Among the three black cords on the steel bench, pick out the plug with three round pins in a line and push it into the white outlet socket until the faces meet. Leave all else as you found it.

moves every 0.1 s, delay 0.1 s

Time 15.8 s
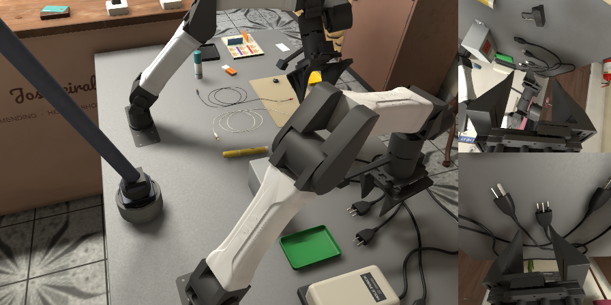C544 R576656371519598506461502592053 L551634433519571433590514541075

hold
L501502495
hold
hold
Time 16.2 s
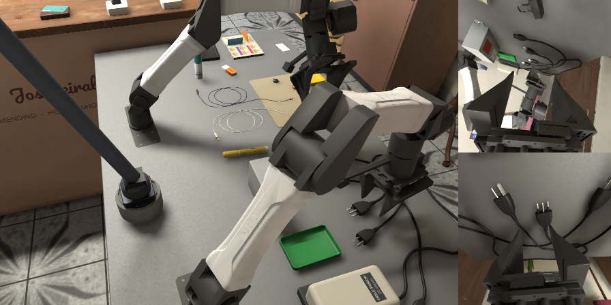C544 R576657371519598506461502592053 L553634431517570430593512535075

hold
R492502512502500500500
R485504519504501501500
R487513514503501502500
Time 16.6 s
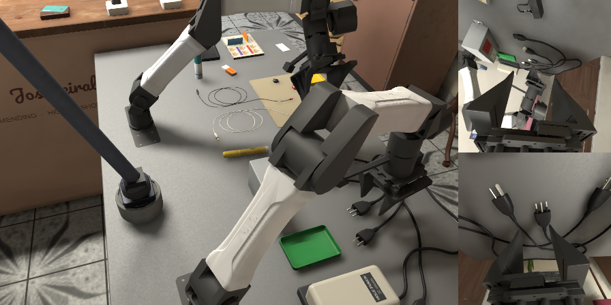C544 R575657373519598507461501592053 L553634431517570430593512535075

R495521502501501502493
R498522502
R496521506500500500500
R496518504
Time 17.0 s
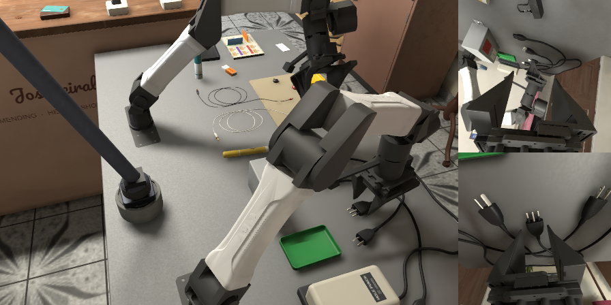C544 R573662376518598509462499592046 L553634431517570430593512535075

R496514502
hold
hold
hold
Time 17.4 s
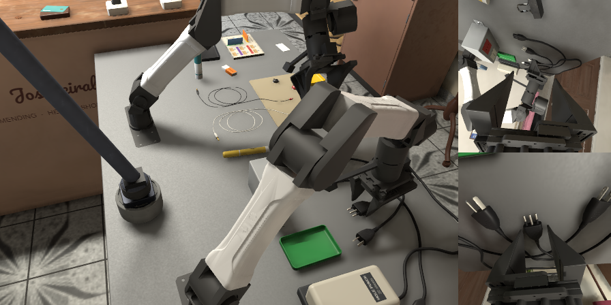C544 R573664376518598509462499593046 L553634431517570430593512535075

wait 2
R498508499499500500500
R499508498498499499460
R498507498498499499460
R499504499499500500463
hold
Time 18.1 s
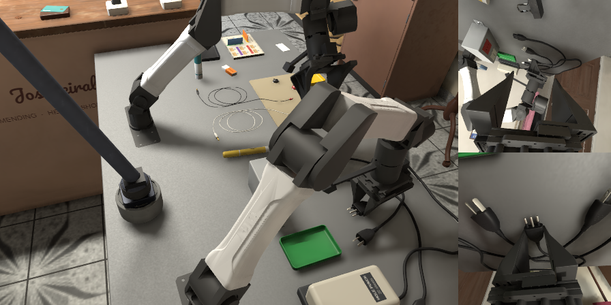C544 R573665376519598508462500592032 L553634431517570430593512535075

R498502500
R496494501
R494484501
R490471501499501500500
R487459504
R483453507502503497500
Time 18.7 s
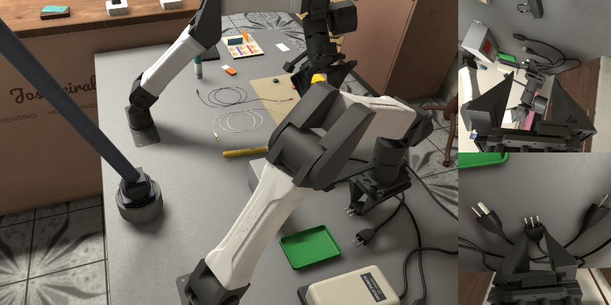C544 R570663375516598506462501593032 L553634431517570430593512535075

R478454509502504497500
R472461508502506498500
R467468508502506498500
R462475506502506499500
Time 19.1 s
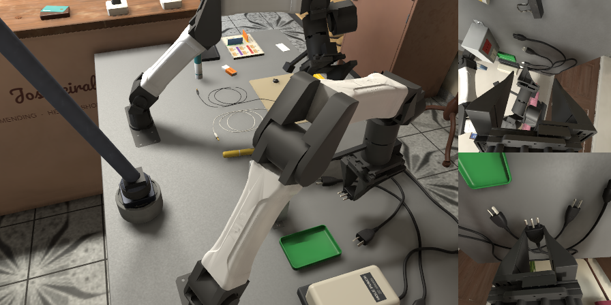C544 R563651377517598505466501594032 L553634431517570430593512535075

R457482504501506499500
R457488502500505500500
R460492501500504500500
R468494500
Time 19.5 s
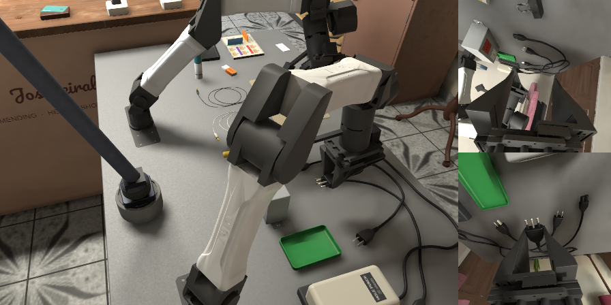C544 R550645379518598506472500596032 L553634431517570430593512535075

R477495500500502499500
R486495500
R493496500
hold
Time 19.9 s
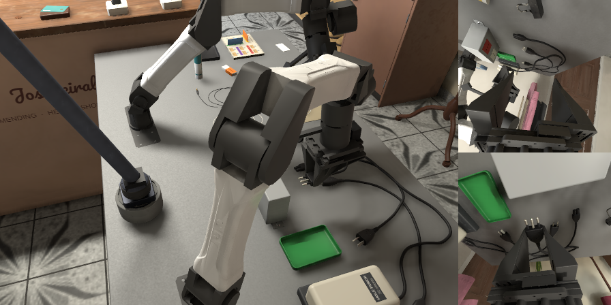C544 R541644380518598505475500597032 L553634431517570430593512535075

hold
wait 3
R489510498
R481522498
R479527499500501499500
